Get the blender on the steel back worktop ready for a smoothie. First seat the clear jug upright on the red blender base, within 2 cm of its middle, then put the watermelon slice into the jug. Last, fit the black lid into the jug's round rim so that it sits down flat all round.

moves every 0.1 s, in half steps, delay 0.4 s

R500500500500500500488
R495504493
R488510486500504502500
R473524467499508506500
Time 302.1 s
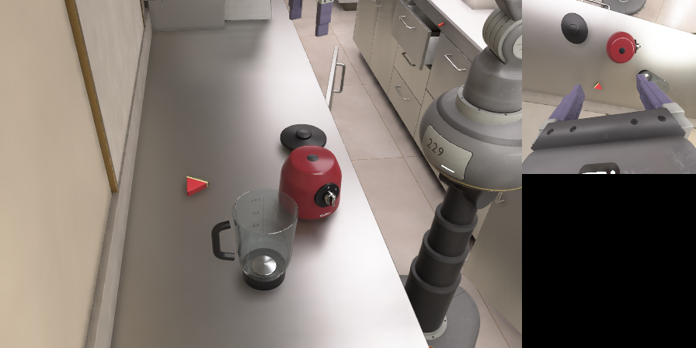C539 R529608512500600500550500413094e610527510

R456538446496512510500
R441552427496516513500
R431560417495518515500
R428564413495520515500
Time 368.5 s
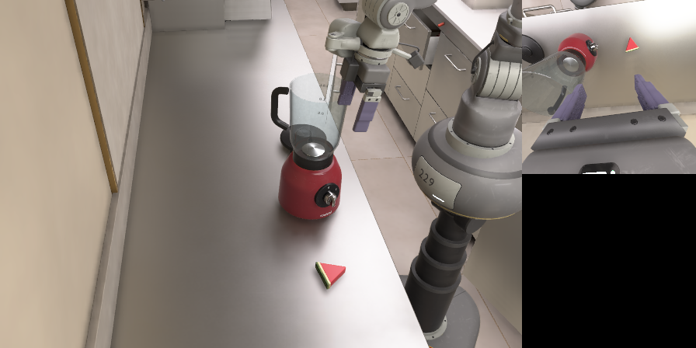C539 R550637459488599501521503402087e633548488

R479612454502496478500
R476614461501496480500e422588436
R473614465503496480500
R471614467503496482500
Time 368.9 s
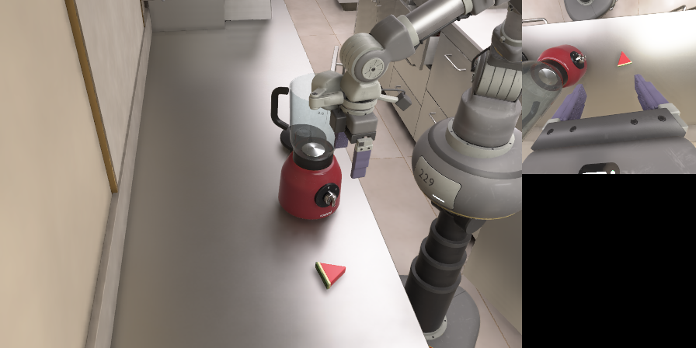C539 R548659445505600504524503403087e618563464

R471614467503496482500
R471612469503496482500
R470612471503496482500
R474602471503496484500
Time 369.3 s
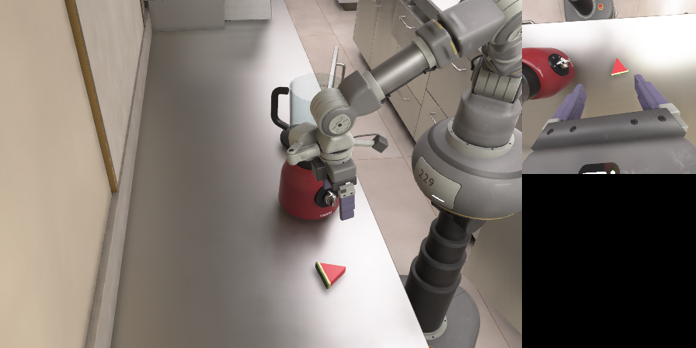C539 R544677439517598507527502404087e607576455

R478588476502496486500
R483562483500498490500
R488540490499500494500
R493520495
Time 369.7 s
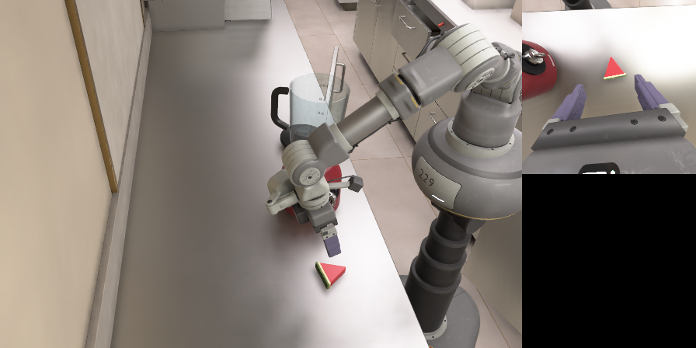C539 R539698433529595511530501405087e592596449

R496510497500500500500
hold
hold
hold
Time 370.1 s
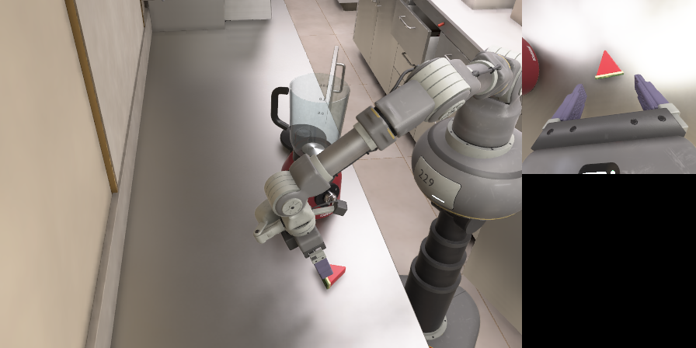C539 R536710430536593512531500405087e584613449

hold
R504508503
R508518503e503508492
R513538506e508516489
R519550509500498500500
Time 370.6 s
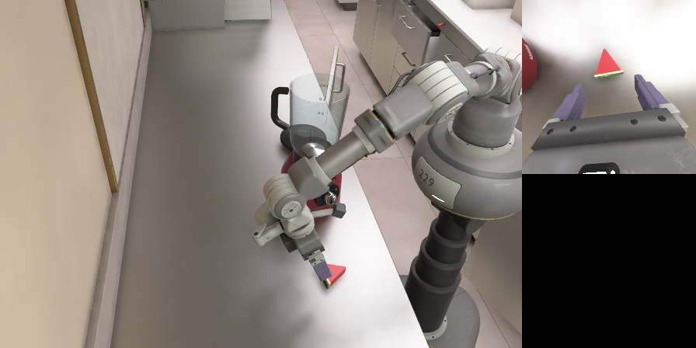C539 R536710430536593512531500405087e583613449

R520558512
R519552509
R517542507
R513530504
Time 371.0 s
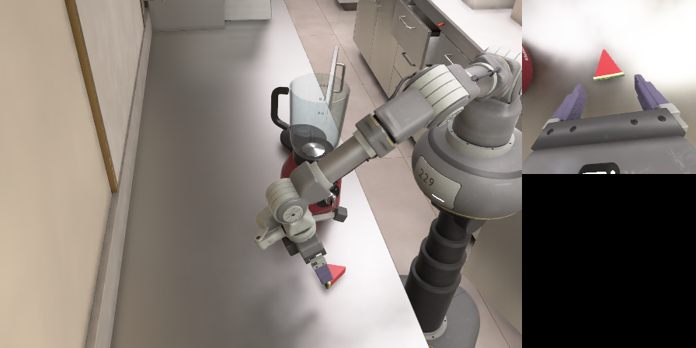C539 R538716430536593512531500405087e584616447

hold
R504506501
hold
R500500500500500500497
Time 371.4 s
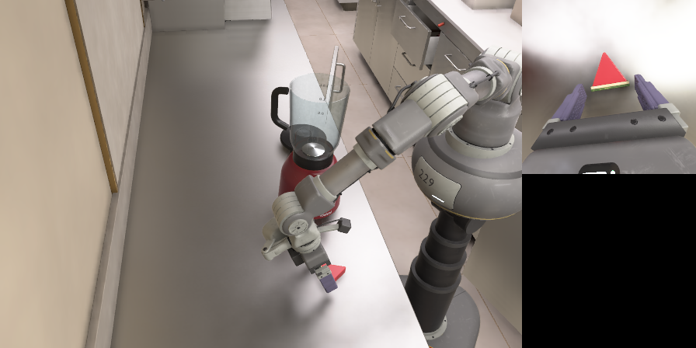C539 R541724432536593512532500405087e584619446

R500500500500500500496
hold
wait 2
R500498500500500500497
hold
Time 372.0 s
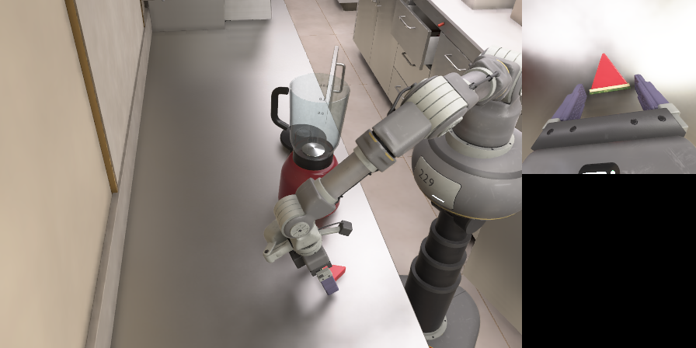C539 R541726432536593512532500405087e584620446

R500498500500500500497
hold
R500500500500500500497
hold
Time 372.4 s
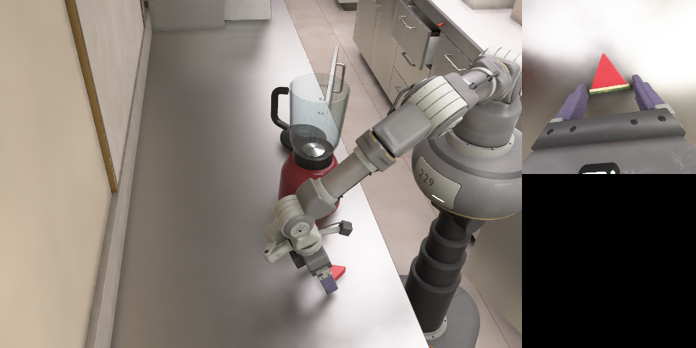C539 R541726432536593512532500405080e584620446

R502500502500500500497
hold
R502498500500500500497
hold
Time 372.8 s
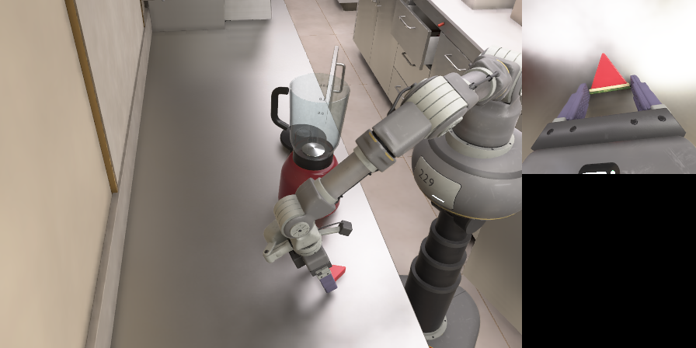C539 R541726432536593512532500405074e584620446

R500498500500500500497
hold
hold
R500500500500500500497
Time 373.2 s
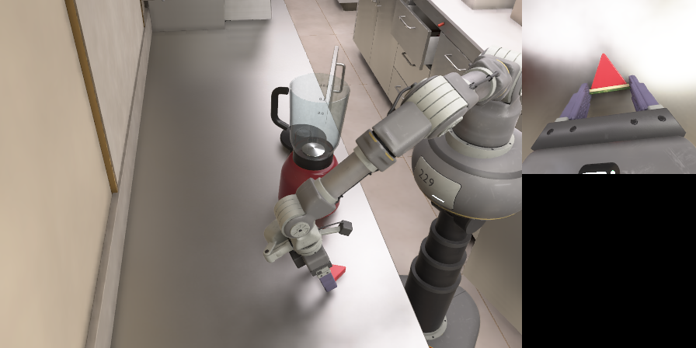C539 R541726432536593512532500405069e584620446

hold
hold
hold
hold
hold
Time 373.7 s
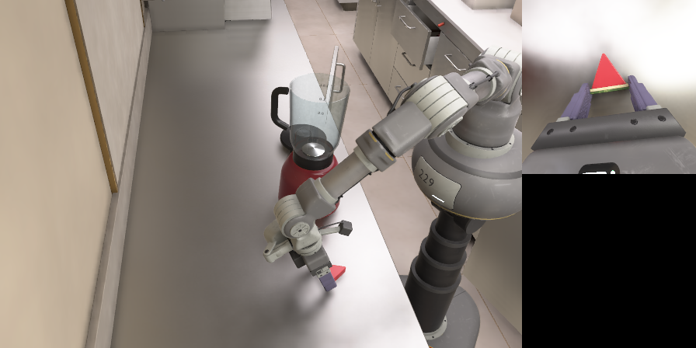C539 R541726432536593512532500405066e584620446

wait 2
R500488500
R500470502
R501440504500502502500
R502412511499502504500
R507392521499502508500
R509382532498502512500e546388514
R509378540496504513500e554384519
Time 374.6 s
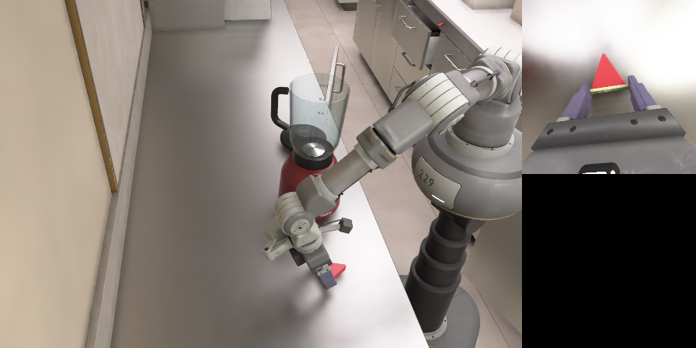C539 R541721432535593512532500405066e585616446

R511378542496504513500
R509378544497506516500
R511380544497504516500
R511378544497504516500
